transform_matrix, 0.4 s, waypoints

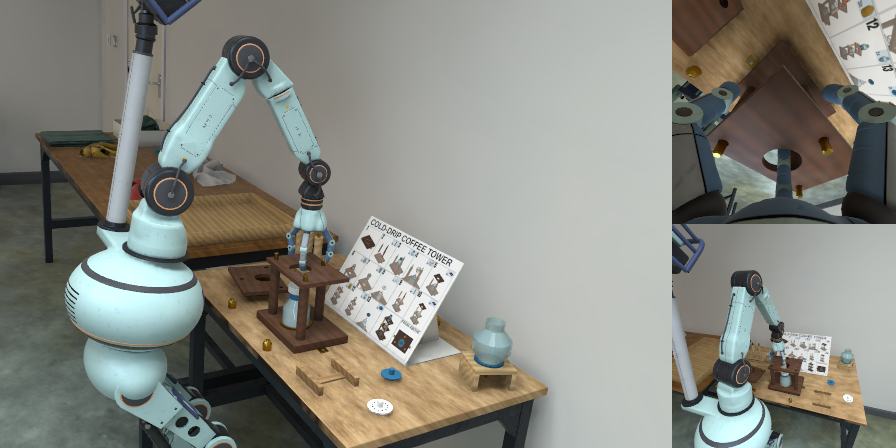R 346 -69 185, 0 -1 -100, 33 -94 1, 99, tips 0 -61 146, 47 27 147, -49 28 147. Base. Camera -547 -1575 839, 52 80 -30, 85 -52 9
matrix: 0.944 0.329 0.001 0.346 0.329 -0.944 -0.005 -0.069 -0.001 0.005 -1.000 0.185; gripper: 0.099; thumb: 0.000 -0.061 0.146; index: 0.047 0.027 0.147; middle: -0.049 0.028 0.147
base: 0.000 0.000 0.000

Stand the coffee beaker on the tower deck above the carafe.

matrix: 0.944 0.329 0.001 0.346 0.329 -0.944 -0.006 -0.069 -0.001 0.006 -1.000 0.193; gripper: 0.083; thumb: 0.000 -0.047 0.146; index: 0.042 0.024 0.146; middle: -0.043 0.025 0.146
